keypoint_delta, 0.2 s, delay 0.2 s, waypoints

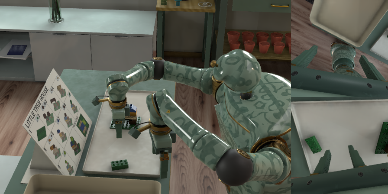R -101 1106 1566, 0 100 1, -12 -1 99, 46. L 48 943 1171, 0 100 0, -18 0 98, 110. Base. Camera 2002, 0 52 86, 100 -1 0

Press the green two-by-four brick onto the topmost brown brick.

R505538421505500500494500498 L500500500500500500500501500 B500500500
